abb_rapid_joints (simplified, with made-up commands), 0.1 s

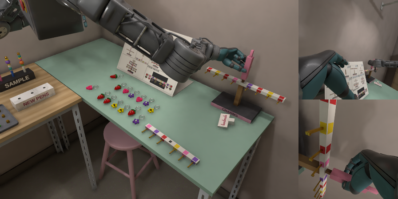R joints 46 44 -74 87 -20 -74 25, 647 -386 213, 29 -91 -31, 95 30 1, 17, tips 16 31 124, 24 62 125, 7 62 125, -10 43 56. L joints -52 4 40 140 109 -69 -29, 242 253 311, 15 -84 -52, -92 7 -38, 96, tips 15 12 123, 21 -106 124, 4 -106 125, -13 -107 122. Torso joints 496. Base. Camera -165 -914 724, 42 67 -61, 85 -53 0
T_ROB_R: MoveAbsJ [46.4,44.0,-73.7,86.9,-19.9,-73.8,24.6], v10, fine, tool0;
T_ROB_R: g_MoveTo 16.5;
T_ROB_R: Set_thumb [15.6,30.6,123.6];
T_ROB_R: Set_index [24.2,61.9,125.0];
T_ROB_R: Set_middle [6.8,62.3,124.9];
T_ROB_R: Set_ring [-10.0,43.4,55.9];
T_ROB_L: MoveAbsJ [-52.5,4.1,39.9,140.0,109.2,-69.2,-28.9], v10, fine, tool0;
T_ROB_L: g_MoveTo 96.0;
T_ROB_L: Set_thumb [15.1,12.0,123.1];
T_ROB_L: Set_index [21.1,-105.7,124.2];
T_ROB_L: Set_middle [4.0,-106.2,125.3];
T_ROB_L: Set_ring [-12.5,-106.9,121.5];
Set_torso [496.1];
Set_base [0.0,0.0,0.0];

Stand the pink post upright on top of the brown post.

T_ROB_R: MoveAbsJ [46.1,43.5,-73.8,86.1,-20.4,-73.4,25.2], v40, fine, tool0;
T_ROB_R: g_MoveTo 1.6;
T_ROB_R: Set_thumb [18.3,52.6,115.6];
T_ROB_R: Set_index [22.1,49.8,120.9];
T_ROB_R: Set_middle [5.3,51.1,119.9];
